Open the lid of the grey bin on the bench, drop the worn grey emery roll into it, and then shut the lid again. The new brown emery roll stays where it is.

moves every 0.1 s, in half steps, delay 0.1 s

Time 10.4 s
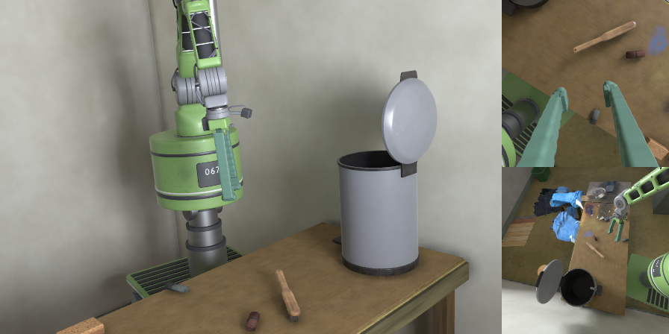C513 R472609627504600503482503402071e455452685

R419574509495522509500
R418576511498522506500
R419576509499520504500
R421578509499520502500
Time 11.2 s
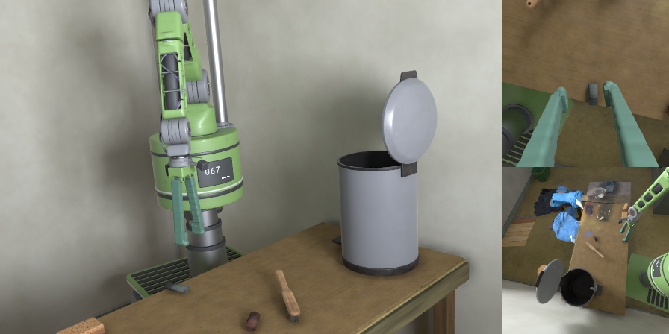C513 R436646632501600501453501412071e438470665

R440584508499514504500
R452576508499508504500
R467568506498504501500
R479552502
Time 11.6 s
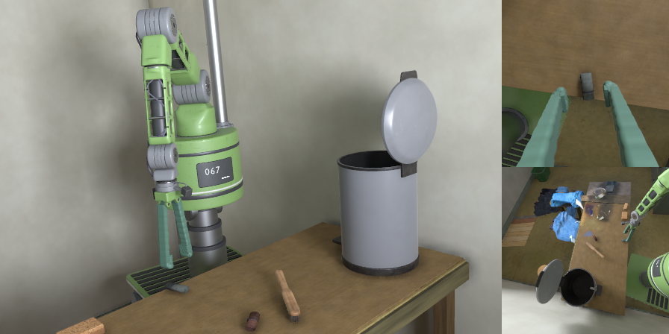C513 R427660633501600500448501415071e430484657

R489538501
R498520501
R500506500
hold
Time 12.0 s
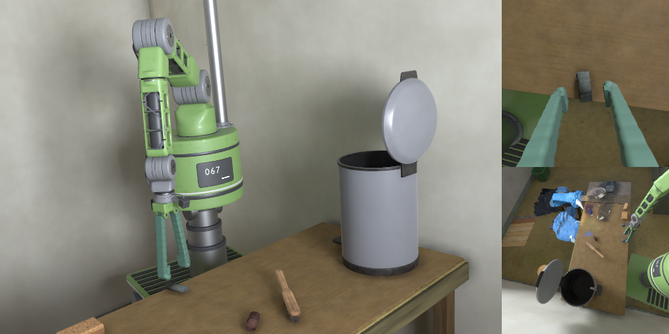C513 R426665633500600500448500415071e428489655

R500500500
R500504500
R500516500
R501528502
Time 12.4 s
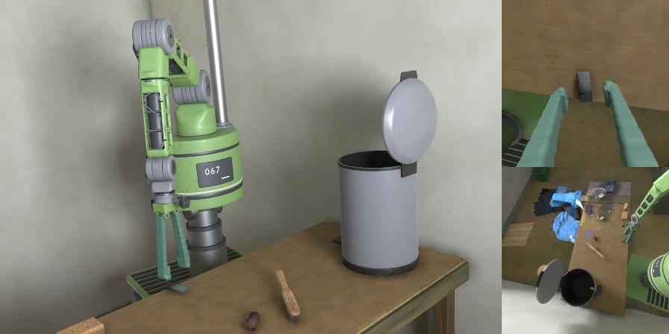C513 R426668633500600500448500415071e428490654

R502538501
R502542501
R500540500500502500500
R499532502
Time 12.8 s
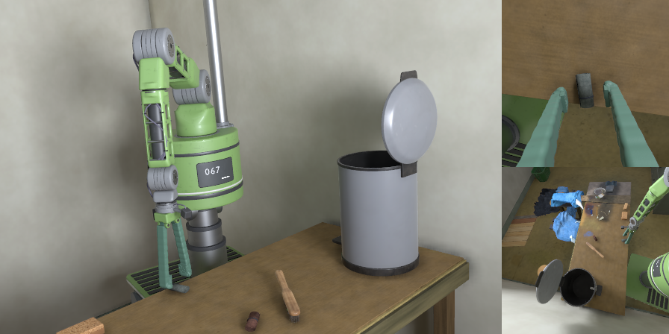C513 R426676633500600500447500415071e428498651

R499524502
R501518498
R500510500
hold
